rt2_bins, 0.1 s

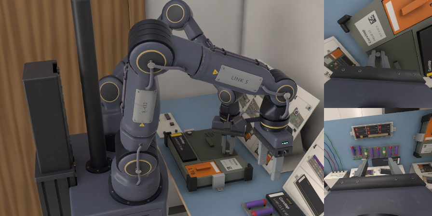R 375 -342 242, 0 0 -100, 0 100 0, 60. L 426 24 61, 0 0 -100, -84 54 0, 14. Base. Camera -84 -1099 845, 21 87 -45, 97 -25 -3

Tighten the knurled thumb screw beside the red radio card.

0 128 128 128 128 128 128 116 128 128 128 128 128 83 255 128 128 128
